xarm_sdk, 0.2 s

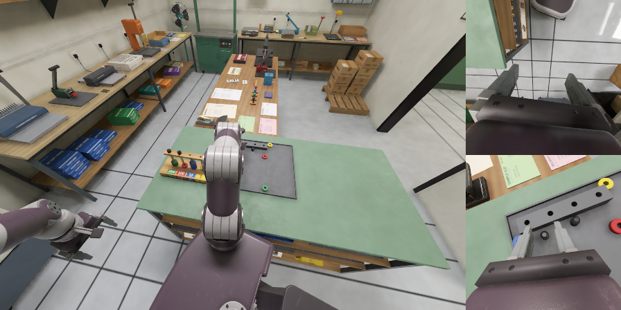R 227 -737 62, 2 -72 -70, -100 -4 1, 43. L 435 13 212, 0 0 -100, -11 99 0, 94. Base. Head -65 50. Camera -25 -73 802, 27 -58 -77, -90 -43 0
right.set_servo_cartesian([227.3, -736.9, 62.0, 179.4, -45.8, -87.1])
right.set_gripper_position(392)
left.set_servo_cartesian([434.7, 12.6, 212.3, -179.8, -0.1, -173.5])
left.set_gripper_position(850)
base.move(0.0, 0.0, 0.0)
head.move(-64.8, 50.0)

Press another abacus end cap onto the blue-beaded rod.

right.set_servo_cartesian([227.5, -736.7, 62.0, 179.4, -45.8, -87.1])
left.set_servo_cartesian([434.6, 12.7, 212.3, -179.8, -0.1, -173.5])
